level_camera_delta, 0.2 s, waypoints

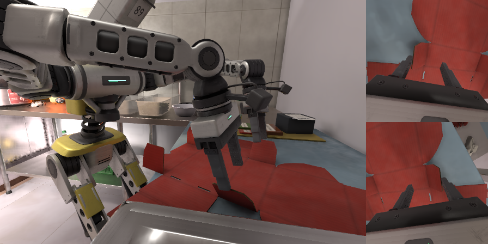R 95 172 314, 30 95 -2, -52 15 -84, 70. L 238 172 523, 12 95 -27, -59 -15 -79, 70. Base. Camera 249, 0 24 97, 100 -1 0

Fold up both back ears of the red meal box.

R503504504503499499499 L498504496497501502499 B500500500
